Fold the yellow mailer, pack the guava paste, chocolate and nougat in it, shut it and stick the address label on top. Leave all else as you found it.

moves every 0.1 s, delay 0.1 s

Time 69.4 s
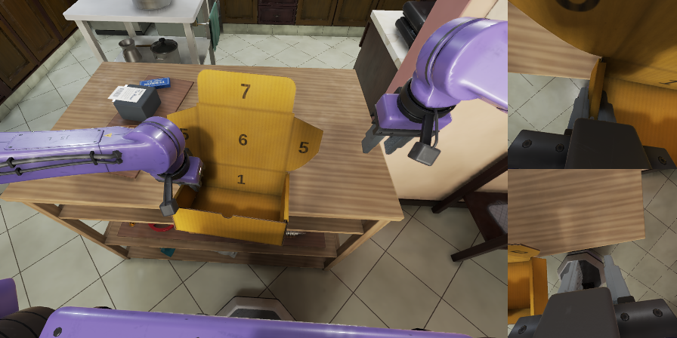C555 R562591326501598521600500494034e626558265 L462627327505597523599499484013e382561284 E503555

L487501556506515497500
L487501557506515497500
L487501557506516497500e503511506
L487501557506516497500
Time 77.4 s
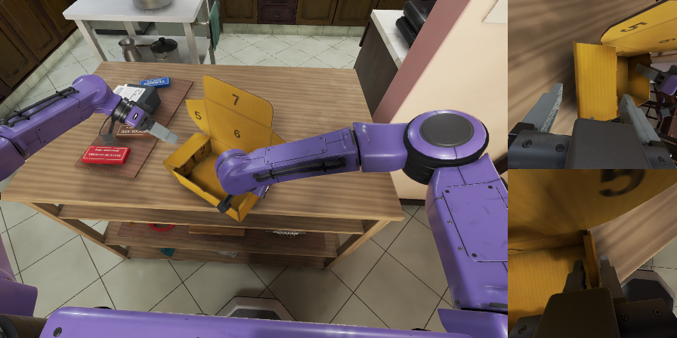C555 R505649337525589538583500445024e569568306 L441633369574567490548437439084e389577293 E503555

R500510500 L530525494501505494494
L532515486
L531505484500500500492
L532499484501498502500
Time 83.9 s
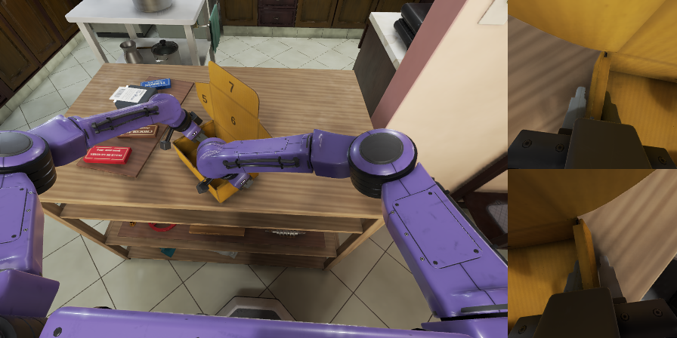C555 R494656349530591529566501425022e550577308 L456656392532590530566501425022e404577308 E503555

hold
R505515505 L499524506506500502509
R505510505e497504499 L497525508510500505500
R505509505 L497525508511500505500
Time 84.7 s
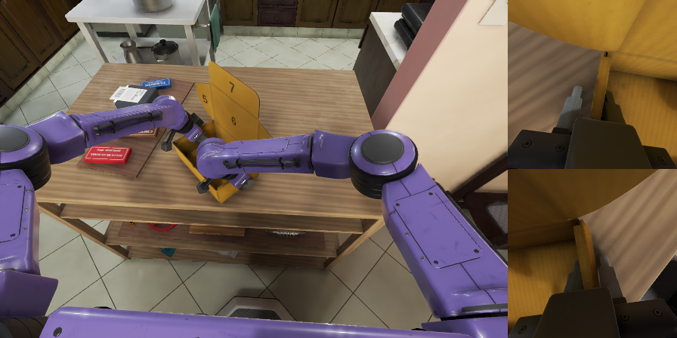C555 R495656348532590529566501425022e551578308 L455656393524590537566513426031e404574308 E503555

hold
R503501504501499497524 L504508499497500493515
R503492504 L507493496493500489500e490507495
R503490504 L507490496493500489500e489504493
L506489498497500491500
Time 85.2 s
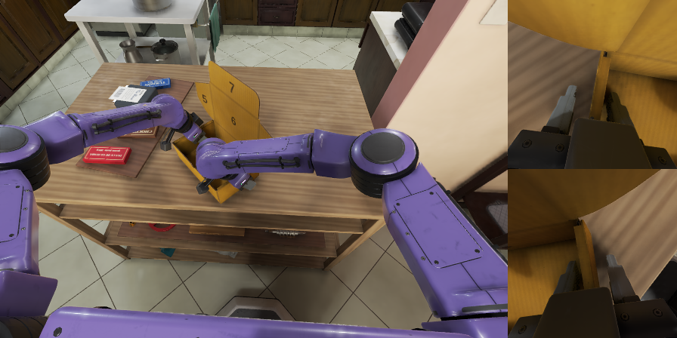C555 R495655347532590529567500426047e552576307 L456656391527590533566507425046e404574306 E503555

hold
hold
L500499500
hold
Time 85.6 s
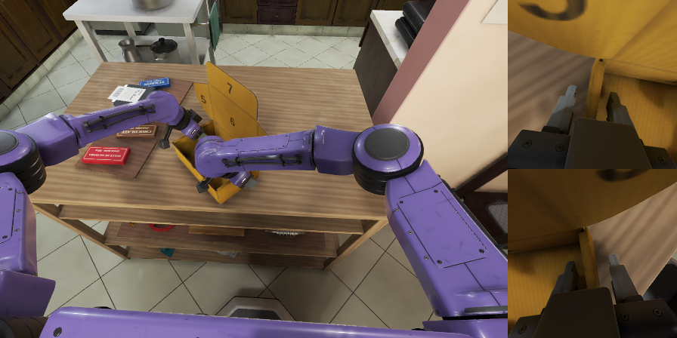C555 R496653347533589530567500426046e552574306 L458653389534589530566500425046e402575304 E503555

hold
hold
R500500499
hold
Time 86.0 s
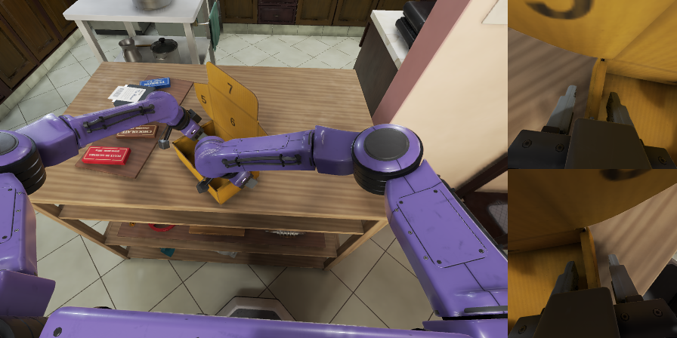C555 R496653347534589530567500426046e552574306 L458653389534589530566500425046e402575303 E503555

hold
hold
hold
R500481500 L500481500
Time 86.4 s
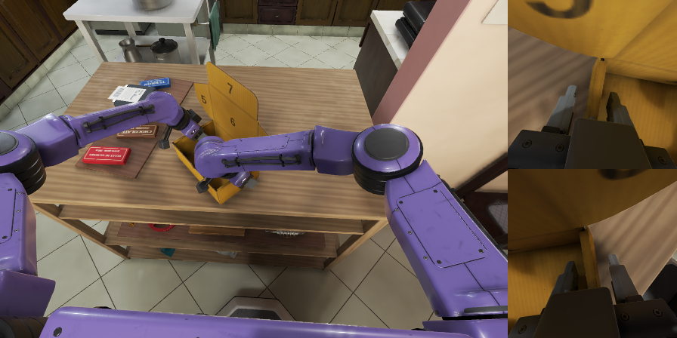C555 R496653347534589530567500426046e552574306 L458653389534589530566500425046e402575303 E503555

R500461500e507477500 L500462500
R499441499e509466499 L499447499
R501433495e511464498 L498444496499499501500
R510432489499495501500e524460497 L493447493498493501500
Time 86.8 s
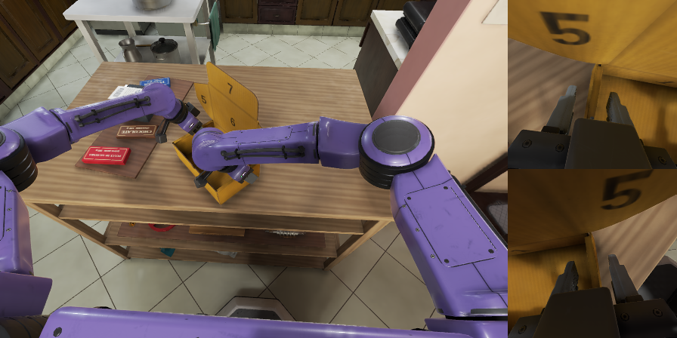C555 R495644347533589530567500426046e553569306 L458644389534589530566500425046e400570302 E503555

R522436483497490501500e540461495 L486451490495486502500
R534442476495485502500e557465492 L476460484494480503500
R543446471494482502500e566470487 L469467478493478504500
R547448469493480503500e570476482 L462474474492477504500
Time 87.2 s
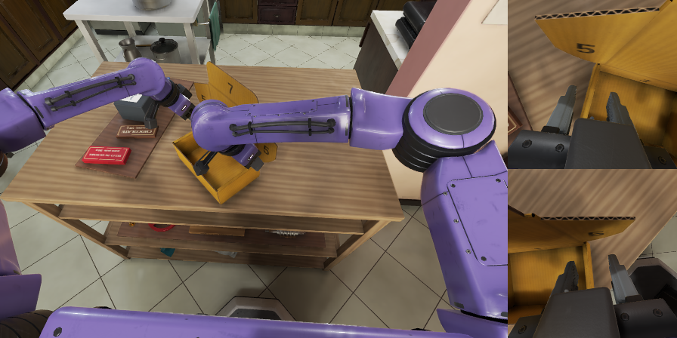C555 R500623343530590531573500432046e564556304 L454628387529590531575499434046e397561299 E503555

R548449468493480502500e570481477 L459477472492477504500
R548450468493479502500e568486473 L457478472492476503500
R548451468493479502500e565489468 L457478472492476503500
R549451468493479502500e562492464 L457478472492476504500
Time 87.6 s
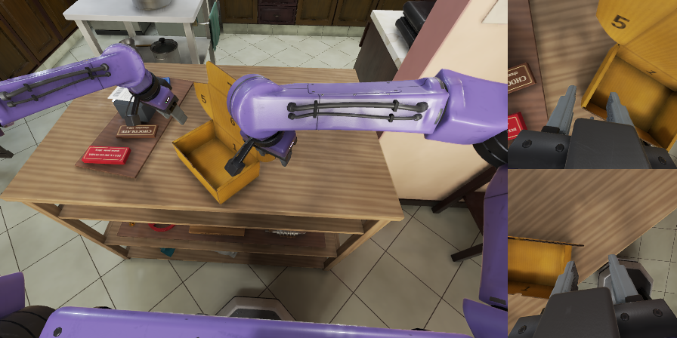C555 R517604332518594530588498452046e591549296 L440619378517594529591497458046e388553289 E503555

R549451468493480503500e558495461 L458479471492476504500
R549451468493480502500e554497458 L458479471492476504500
R549451468493480502500e549498456 L459480473492477504500
R548451468493479502500e544500454 L470486480494484503500
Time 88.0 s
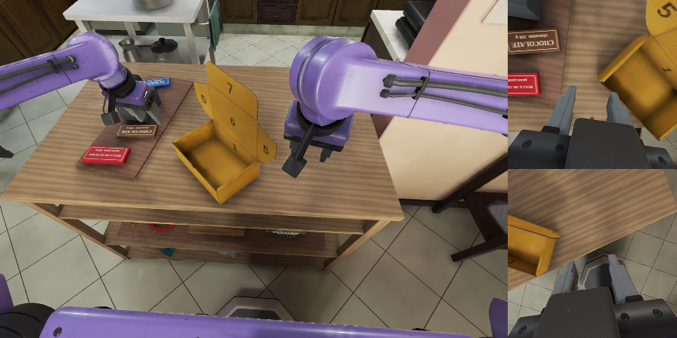C555 R530591323510596527595499470046e605547286 L428613370507596525598498480046e384551283 E503555

R546453469493480502500e538501456 L482492489
R534466478494485502500
R520481487
hold
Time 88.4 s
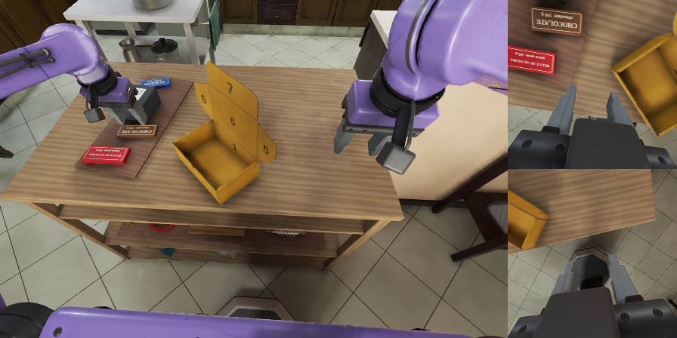C555 R544576314502597523600500491046e618548273 L420609365502598521600500493046e381550279 E503555

hold
hold
R500500500
E508500
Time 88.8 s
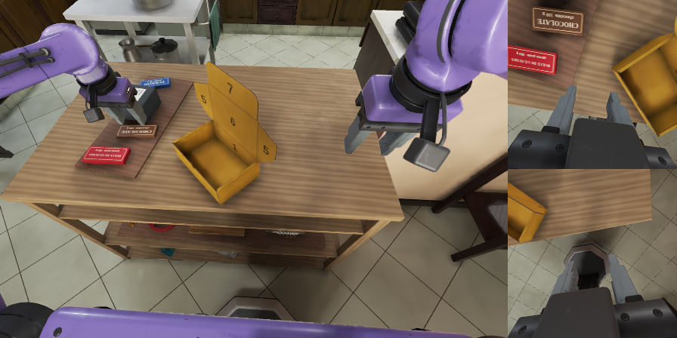C555 R546574312501598521600500494046e619548271 L420609365501598521600500494046e381550279 E503555

E532501
E566502
E597503
E614503
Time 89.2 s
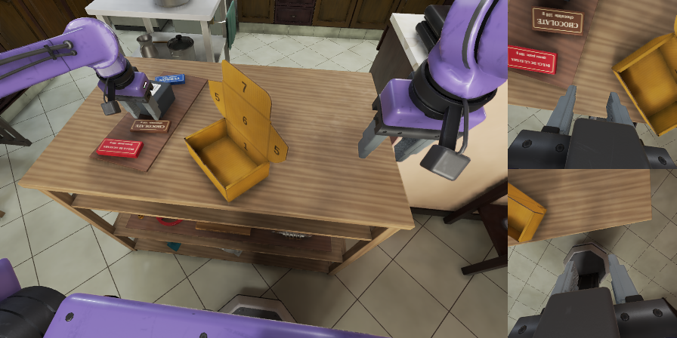C556 R554574307503598520599500484046e622548259 L434609372503598521599500483046e387550291 E509555

E610503
E586502
hold
hold
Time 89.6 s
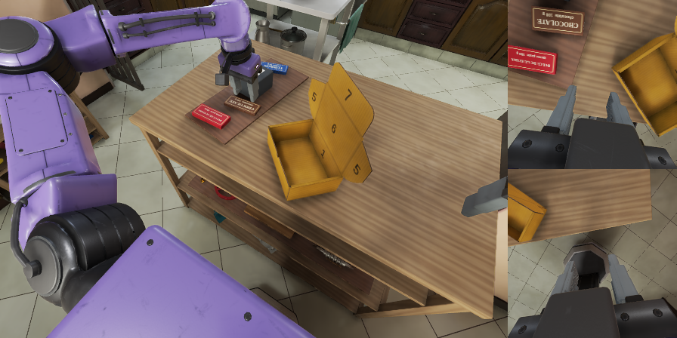C556 R581574277512598517582500443046e622547203 L502609387512598517582500442046e423549335 E535556

hold
L500500499
L500500499500499500500
hold
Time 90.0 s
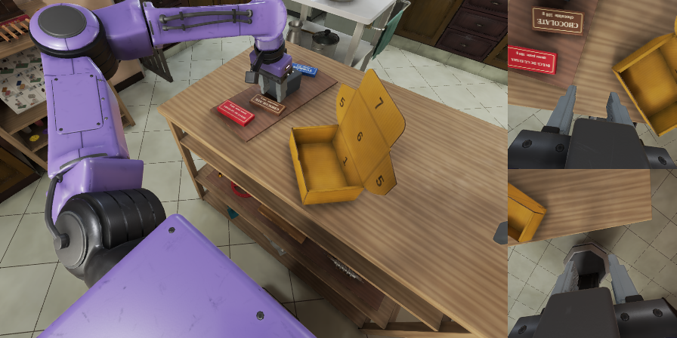C556 R584574270513598516577500436046e619547193 L514609387513598516577500436046e432549340 E540556

hold
B500500501
B500500506
B500500514
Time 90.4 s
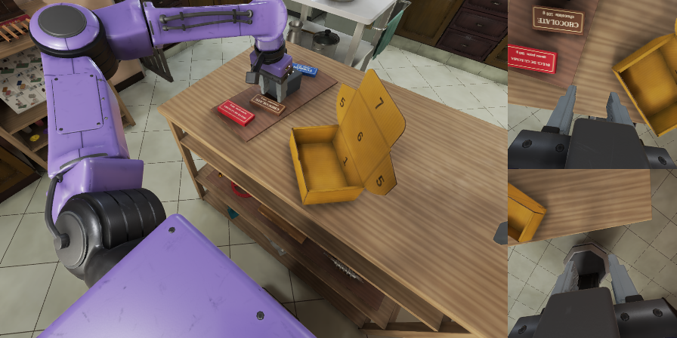C556 R584574270513598516577500436046e619547193 L514609386513598516577500436046e432549341 E540556

B500500523
L498500501 B500500532
R499499501 B500500540
B500500547
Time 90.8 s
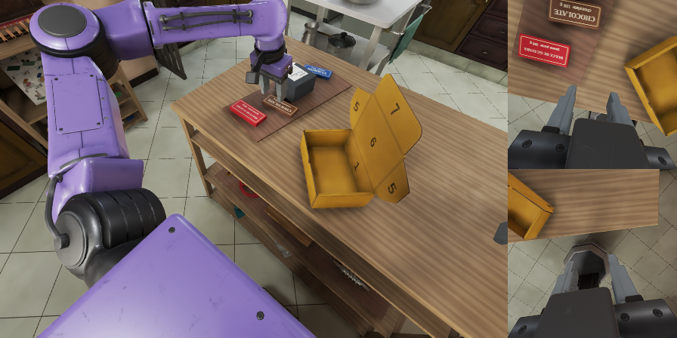C556 R584574270513598516577500436046e618547191 L514609387513598516577500436046e434549341 E540556

R499500501 B500500554
L499500500 B500500560
B500500567
B500500572
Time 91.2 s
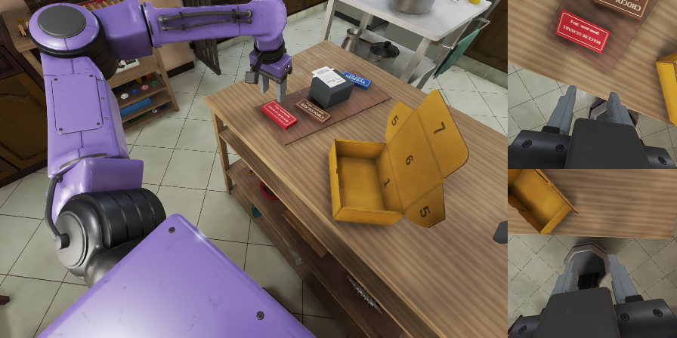C556 R584574270513598516577500436046e618547191 L514609387513598516577500436046e434549342 E540556

B500500576
L499500500 B500500579
B500500583
B500500585
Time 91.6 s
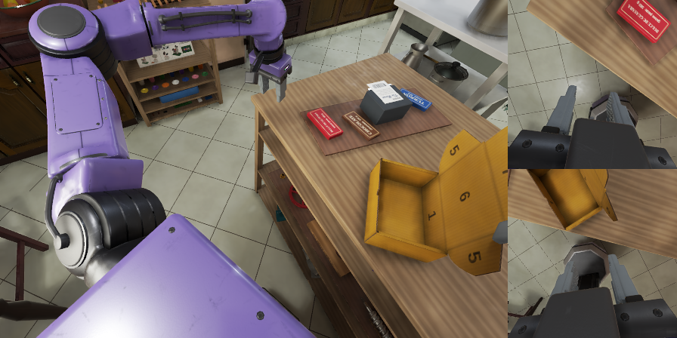C556 R584574270513598516577500436046e618547194 L514609387513598516577500436046e431549340 E540556

R499499500 B500500587
B500500587
L499499499 B500500587
R500500500 B500500585
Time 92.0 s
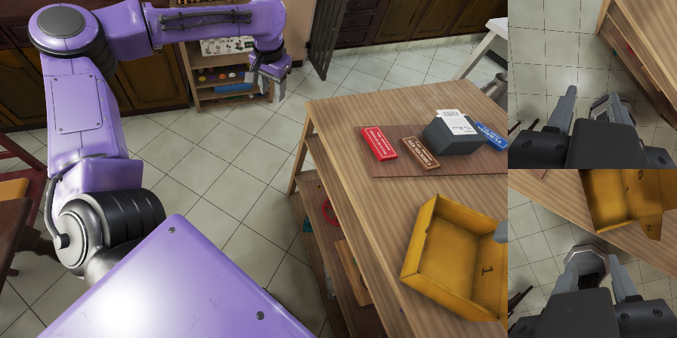C556 R584574270513598516577500436046e618547190 L514609387513598516577500436046e435549342 E540556

B500500583
B500500579
L500500500 B500500575
B500500571
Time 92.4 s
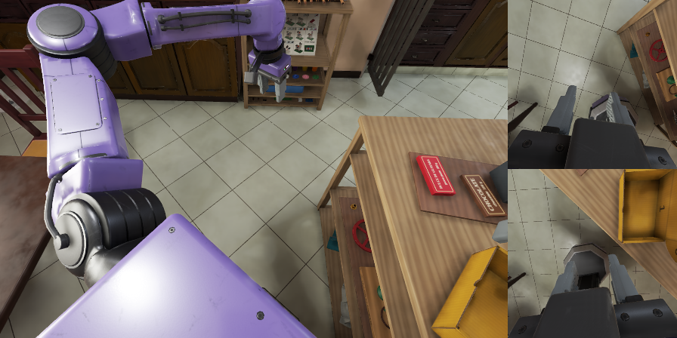C556 R584574270513598516577500436046e618547190 L514609386513598516577500436046e435549342 E540556

L501500500 B500500566
B500500560
B500500553
B500500546
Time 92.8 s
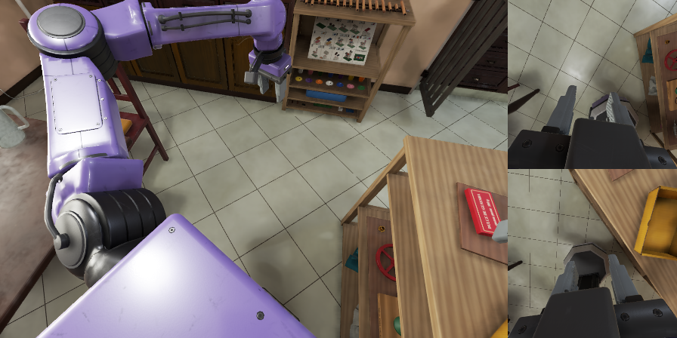C556 R584574270513598516577500436046e618547191 L514609387513598516577500436046e434549341 E540556

R501500499 B500500538
L501500499 B500500530
R501500498 B500500522
L502500499 B500500514
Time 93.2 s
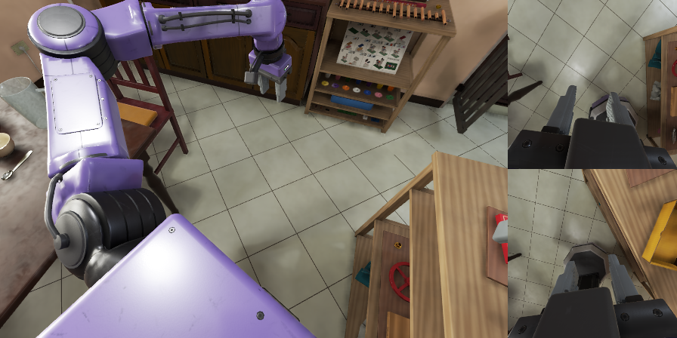C556 R584574270513598516577500436046e619547193 L514609387513598516577500436046e433549341 E540556

L502499499
B506500500
B517500499
B529500499
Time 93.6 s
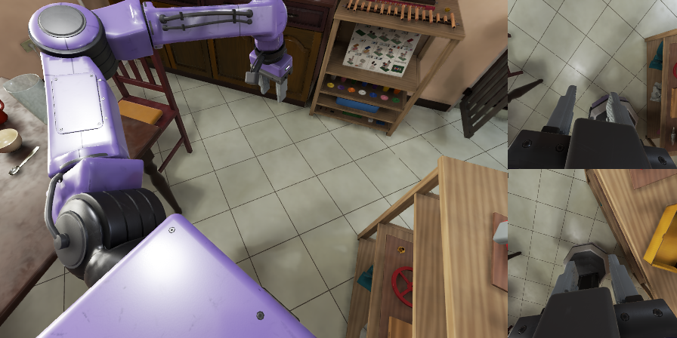C556 R585574270513598516577500436046e619547194 L515609387514598516577500436046e432549341 E540556

L503503504 B540500499
B549500499
B557500499
B563500499
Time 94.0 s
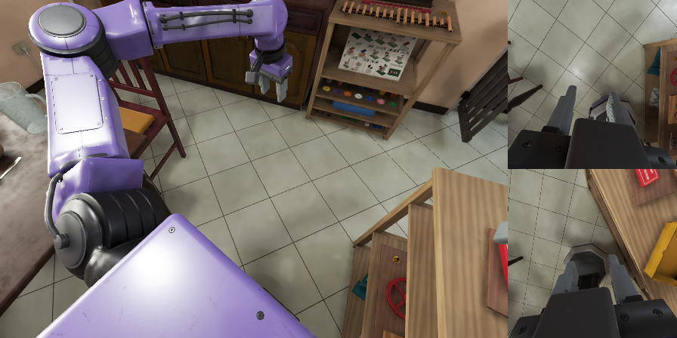C556 R584574270513598516577500436046e617547191 L514609387513598516577500436046e430549338 E540556

B567500500
L501501501 B569500500
B569500500
B567500499
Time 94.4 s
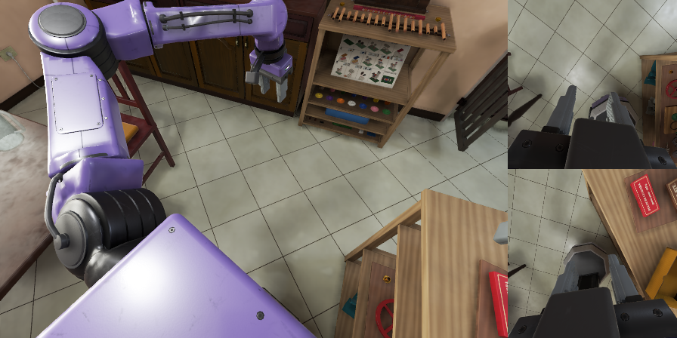C556 R584574270513598516577500436046e616547190 L514609387513598516577500436046e430549338 E540556

B563500499
B557500500
R499499498 B549500500
B539500500
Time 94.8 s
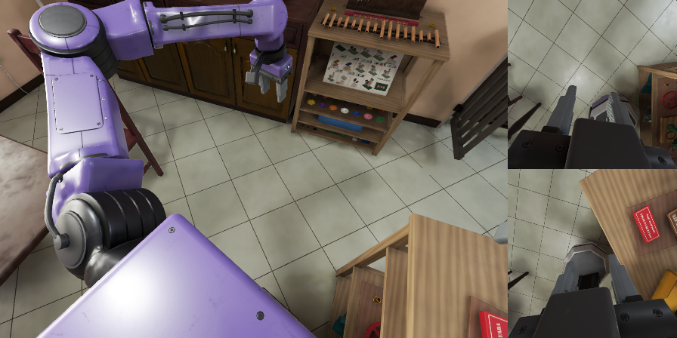C556 R584574270513598516577500436046e616547191 L514609386513598516577500436046e430549338 E540556

B529500500
B517500500
hold
B501500500
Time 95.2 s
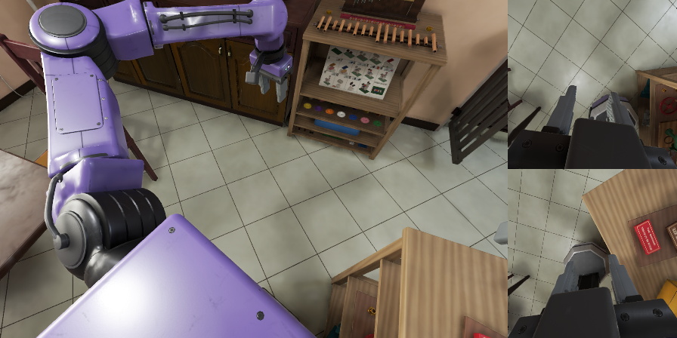C556 R584574270513598516577500436046e618547192 L514609386513598516577500436046e431549339 E540556

B501500500
B503500500
B504500500
B504500500
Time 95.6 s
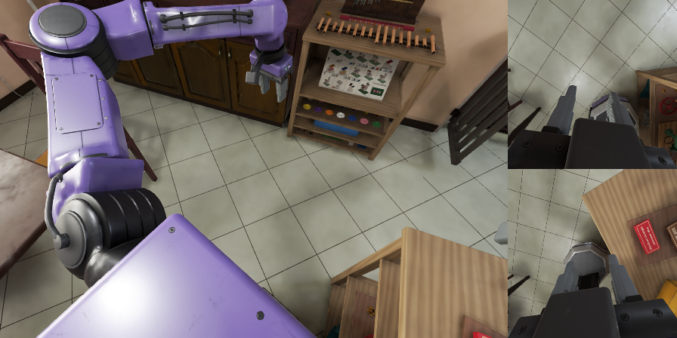C556 R585574270513598516577500436046e619547193 L514609387513598516577500436046e432549341 E540556

B505500500
B506500500
B507500500
B508500500
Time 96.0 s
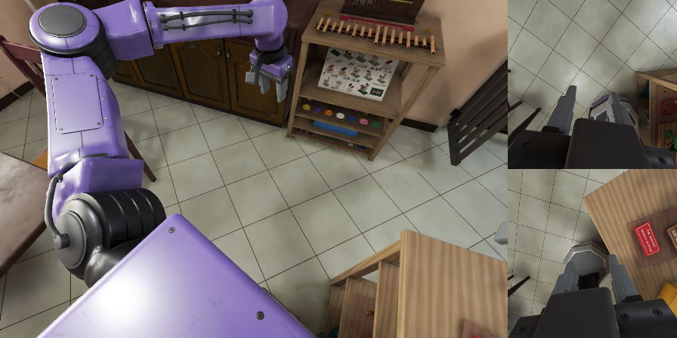C556 R585574270513598516577500436046e619547193 L514609387513598516577500436046e432549341 E540556

B509500500
B509500500
B509500500
B510500500
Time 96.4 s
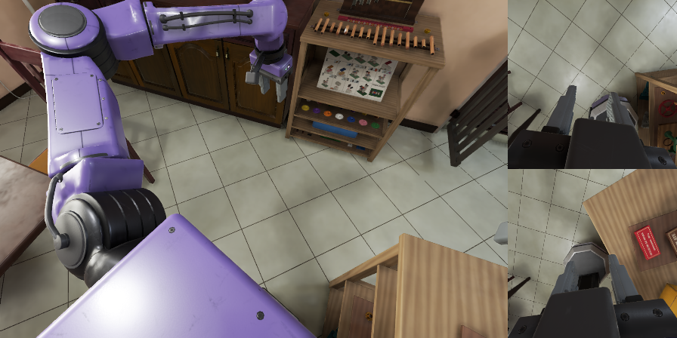C556 R584574270513598516577500436046e618547193 L514609386513598516577500436046e432549340 E540556

B511500500
B511500500
B511500500
B511500500
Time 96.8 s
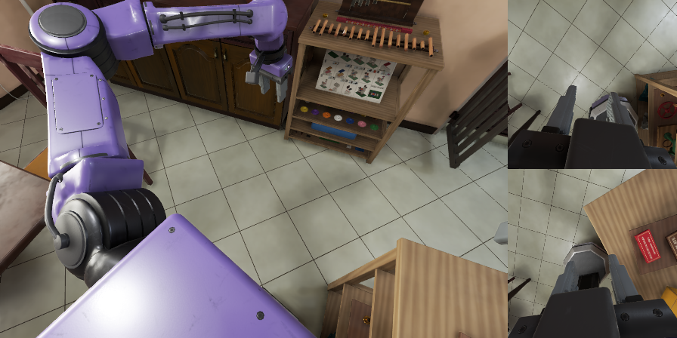C556 R584574270513598516577500436046e618547193 L514609387513598516577500436046e432549340 E540556

B511500500
B511500500
B511500500
B511500500
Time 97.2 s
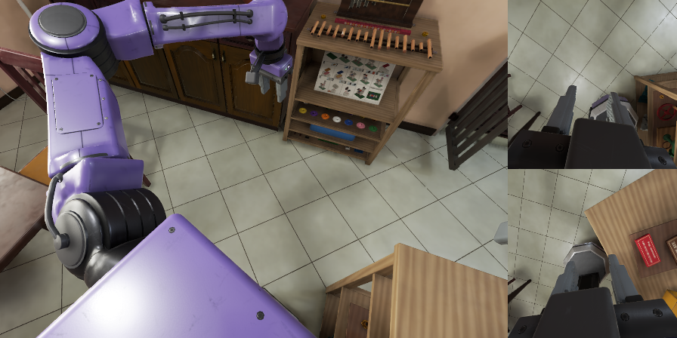C556 R584574270513598516577500436046e618547193 L514609387513598516577500436046e432549340 E540556

B511500500
B511500500
B510500500
B509500500
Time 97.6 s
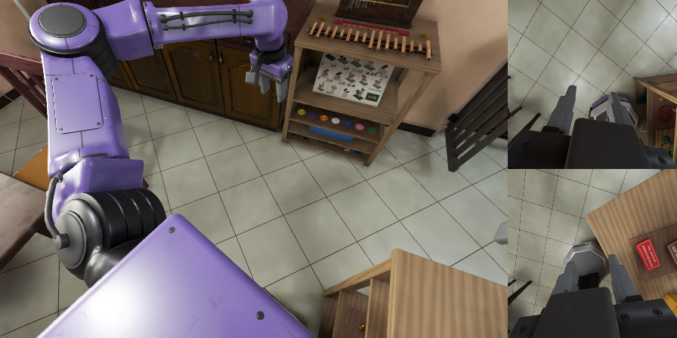C556 R584574270513598516577500436046e619547193 L514609387513598516577500436046e432549340 E540556

B508500500
B508500500
B508500500
B507500500
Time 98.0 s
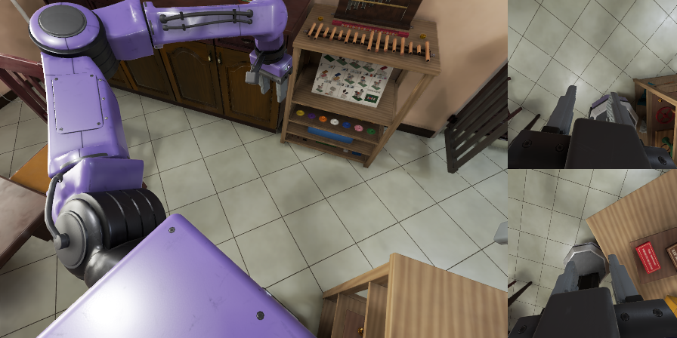C556 R584574270513598516577500436046e618547193 L514609387513598516577500436046e432549340 E540556

B506500500
B505500500
B504500500
B503500500
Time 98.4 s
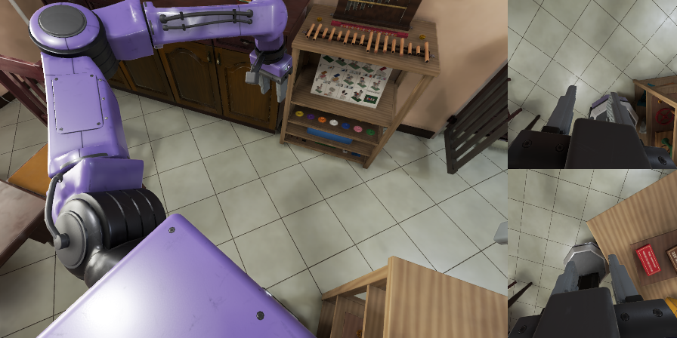C556 R584574270513598516577500436046e618547193 L514609387513598516577500436046e432549340 E540556

hold
hold
hold
hold
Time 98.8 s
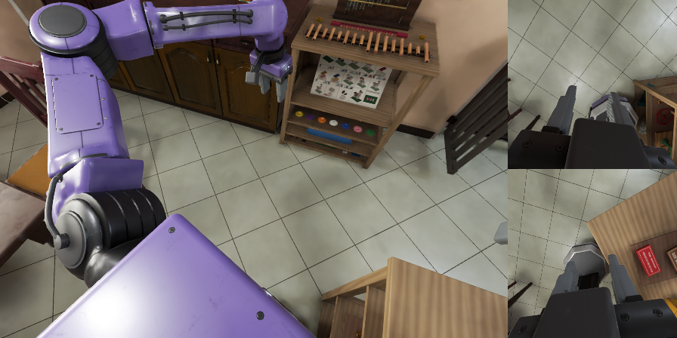C556 R584574270513598516577500436046e619547193 L514609387513598516577500436046e432549340 E540556

hold
hold
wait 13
B499500494
B496500479
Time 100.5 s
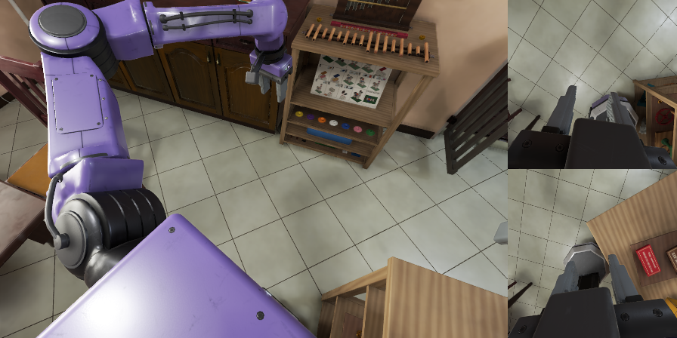C556 R584574270513598516577500436046e619547193 L514609387513598516577500436046e432549340 E540556

L501500499 B493500460
R501500497 L502499498 B491500445
B491501441
L502499499 B491500446
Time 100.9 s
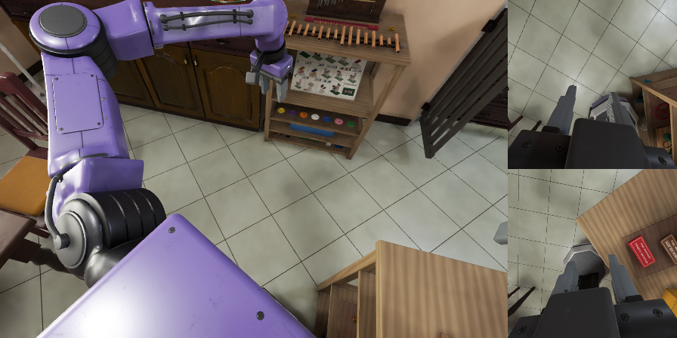C556 R585574270513598516577500436046e620547196 L515609386513598516577500436046e430549339 E540556

B493500462
L498501501 B497500482
L497501502 B500500493
R499500503 L497501502 B500500493
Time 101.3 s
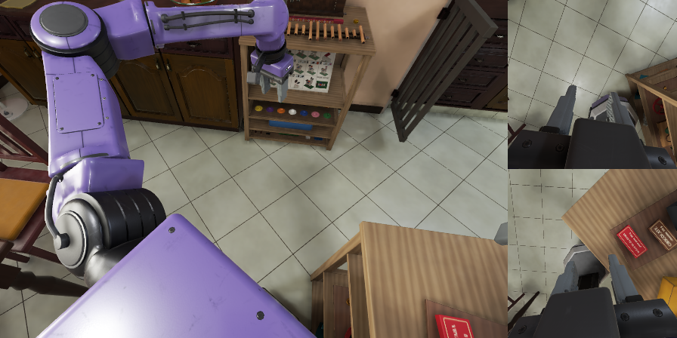C556 R585574270513598516577500436046e619548193 L515609387513598516577500436046e433549341 E540556

B500500484
B500500475
L502498498 B500500467
B500500460
